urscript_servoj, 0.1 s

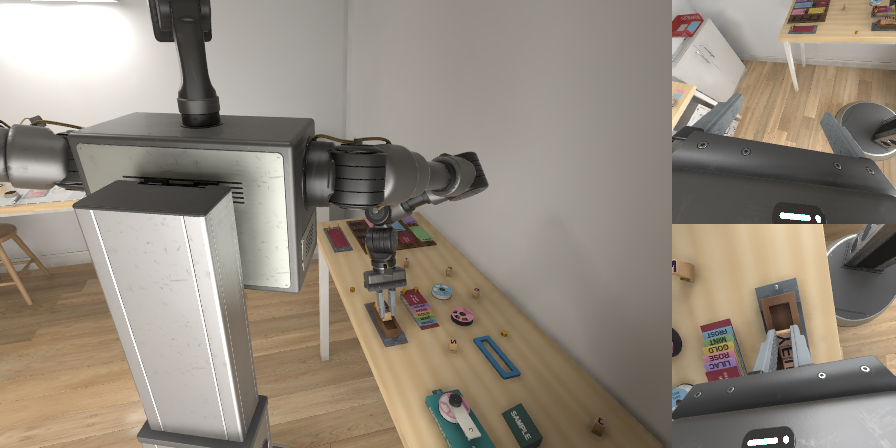R joints 75 43 -121 115 -71 -11 140, 294 -344 851, -32 -13 -94, -38 93 0, 19. L joints 66 126 -71 128 -29 35 -134, 309 497 1218, 60 -52 -61, -80 -47 -39, 110. Torso joints 849. Base. Camera -548 -306 1561, 88 12 -46, 13 -99 1
servoj([1.3131, 0.7513, -2.1051, 2.0092, -1.2343, -0.1953, 2.4380]) # right
rq_move(211) # right
servoj([1.1505, 2.2021, -1.2475, 2.2270, -0.5067, 0.6097, -2.3417]) # left
rq_move(0) # left
set_torso([0.849])
set_base([0.000, 0.000, 0.0000])

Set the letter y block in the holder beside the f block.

servoj([1.3003, 0.7468, -2.1055, 1.9889, -1.2249, -0.2011, 2.4236]) # right
rq_move(255) # right
set_base([0.000, 0.000, -0.0004])
